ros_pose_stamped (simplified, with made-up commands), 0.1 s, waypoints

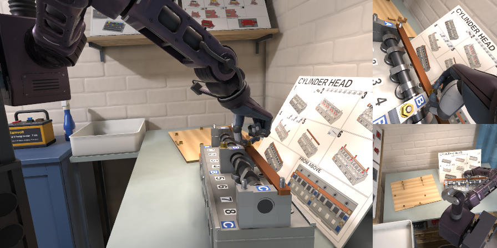R 262 -574 130, 0 0 -100, 94 -34 0, 3, tips 14 27 91, 15 49 92, 6 38 58, -8 34 53, -18 33 47. Base. Camera -214 -808 294, 74 64 -21, 65 -76 -5
pose: {position: {x: 0.2620, y: -0.5737, z: 0.1299}, orientation: {x: -0.818, y: -0.576, z: 0.000, w: 0.002}}
gripper: {position: 0.0032}
thumb: {thumb_x: 0.0145, thumb_y: 0.0274, thumb_z: 0.0906}
index: {index_x: 0.0153, index_y: 0.0488, index_z: 0.0923}
middle: {middle_x: 0.0056, middle_y: 0.0376, middle_z: 0.0581}
ring: {ring_x: -0.0080, ring_y: 0.0343, ring_z: 0.0526}
little: {little_x: -0.0182, little_y: 0.0331, little_z: 0.0473}
base: {forward: 0.0000, left: 0.0000, turn_left: 0.000}

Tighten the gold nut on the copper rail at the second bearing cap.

pose: {position: {x: 0.2617, y: -0.5736, z: 0.1300}, orientation: {x: -0.818, y: -0.576, z: 0.001, w: 0.002}}
gripper: {position: 0.0077}
thumb: {thumb_x: 0.0160, thumb_y: 0.0242, thumb_z: 0.0895}
index: {index_x: 0.0151, index_y: 0.0539, index_z: 0.0913}
middle: {middle_x: 0.0056, middle_y: 0.0376, middle_z: 0.0573}
ring: {ring_x: -0.0081, ring_y: 0.0343, ring_z: 0.0519}
little: {little_x: -0.0180, little_y: 0.0331, little_z: 0.0469}
